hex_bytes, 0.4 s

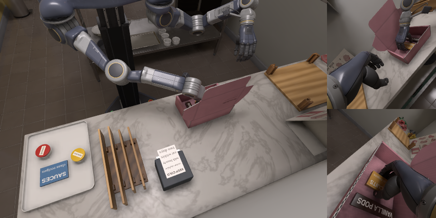R 230 727 511, 2 100 1, 93 -2 37, 44, tips 15 8 124, 21 68 126, 5 67 125, -13 67 122, -28 90 109. L 384 559 695, 0 99 -17, 1 17 99, 42, tips 15 -18 124, 21 -75 126, 4 -76 125, -13 -76 122, -27 -78 109. Base. Camera 1567, 2 83 55, 100 -3 0

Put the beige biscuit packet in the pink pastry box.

7FE7F780B8008008008BE8096EA81980588481F7FE8578217FE82780B800800800800800800800800800903800800800800800800800800800800800800800800800800800800
